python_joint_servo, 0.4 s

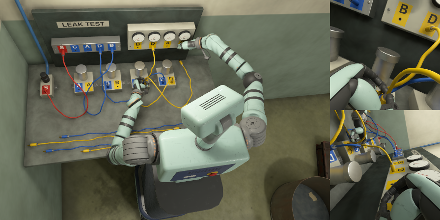R joints 68 41 -57 66 121 -51 -63, 632 -90 204, 48 17 -86, -1 98 20, 0, tips 14 33 90, 16 42 91, 5 37 58. L joints 9 18 -22 98 9 -31 103, 520 115 67, 50 -77 -40, -84 -54 0, 1, tips 18 -26 90, 16 -41 91, 6 -38 53. Torso joints 335. Base. Camera -224 306 1340, 39 -19 -90, -16 -98 14
right.servo_j([1.191, 0.716, -0.991, 1.159, 2.105, -0.882, -1.104])
right.gripper.move(0.000)
right.move_thumb(0.014, 0.033, 0.090)
right.move_index(0.016, 0.042, 0.091)
right.move_middle(0.005, 0.037, 0.058)
left.servo_j([0.156, 0.315, -0.386, 1.717, 0.149, -0.547, 1.790])
left.gripper.move(0.001)
left.move_thumb(0.018, -0.026, 0.090)
left.move_index(0.016, -0.041, 0.091)
left.move_middle(0.006, -0.038, 0.053)
torso.move(0.335)
base.move(0.000, 0.000, 0.000)

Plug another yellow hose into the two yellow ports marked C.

right.servo_j([1.189, 0.760, -1.016, 1.246, 2.078, -0.847, -1.050])
right.move_thumb(0.014, 0.034, 0.089)
right.move_index(0.016, 0.041, 0.090)
left.servo_j([0.143, 0.319, -0.387, 1.739, 0.154, -0.557, 1.790])
left.gripper.move(0.000)
left.move_thumb(0.017, -0.040, 0.084)
left.move_index(0.019, -0.029, 0.082)
